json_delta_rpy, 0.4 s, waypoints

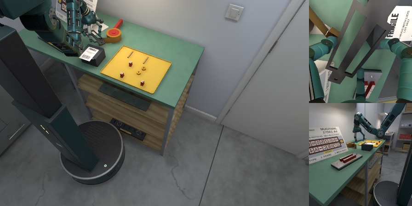R 454 133 1012, -15 -3 -99, -90 42 13, 89, tips 0 -59 152, 43 25 152, -43 25 152. Base. Camera -354 -683 1836, 52 21 -82, 44 -90 5

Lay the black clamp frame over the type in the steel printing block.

{"arm": {"position": {"x": -23.3, "y": 93.8, "z": -0.9}, "rotation": {"roll": 2.1, "pitch": -1.8, "yaw": 6.7}, "grip": 0.50, "thumb": {"thumb_x": 0.0, "thumb_y": 12.0, "thumb_z": -0.5}, "index": {"index_x": -3.0, "index_y": -8.0, "index_z": -0.9}, "middle": {"middle_x": 4.1, "middle_y": -8.1, "middle_z": -0.8}}}
